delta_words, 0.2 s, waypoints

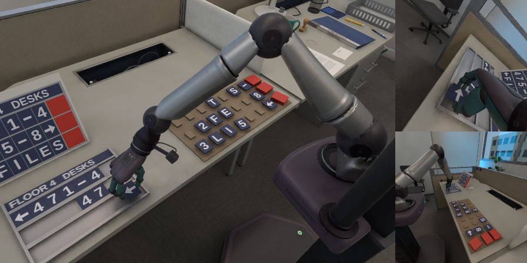R -125 757 470, 0 100 0, -73 0 -68, 39, tips 15 19 124, 24 73 125, 6 73 125, -10 43 56, -22 41 51. Base. Camera 794, 7 72 69, 99 -10 0

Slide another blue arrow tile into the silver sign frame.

R right 1 down 3 near 1 close 14t501513498i499494499m500494498r500499500l501500500 B500500500
